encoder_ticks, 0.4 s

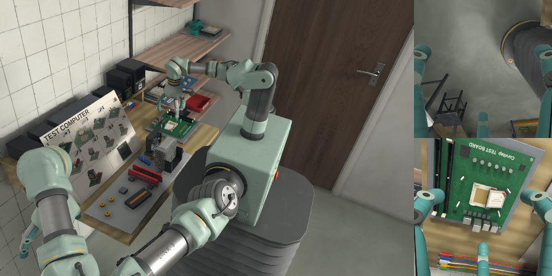R joints 83 64 -88 79 -124 103 89, 504 -487 110, 0 0 -100, 27 96 0, 113, tips 0 -65 148, 55 32 148, -55 32 148. L joints 135 81 -110 119 -125 139 -86, 329 427 307, 0 0 -100, 30 -95 0, 142, tips 0 82 147, 71 -41 147, -71 -41 147. Torso joints 370. Base. Camera -89 765 1011, 24 -76 -60, -92 -38 12
2994,2775,1045,2952,632,3219,3063,113,0,-65,148,55,32,148,-55,32,148,3589,2968,799,3402,630,3632,1071,142,0,82,147,71,-41,147,-71,-41,147,370,0,0,2048

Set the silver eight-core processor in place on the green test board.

2994,2776,1045,2952,632,3219,3063,142,0,-82,146,71,41,146,-71,41,146,3589,2968,799,3403,630,3632,1071,142,0,82,147,71,-41,147,-71,-41,147,370,0,0,2048
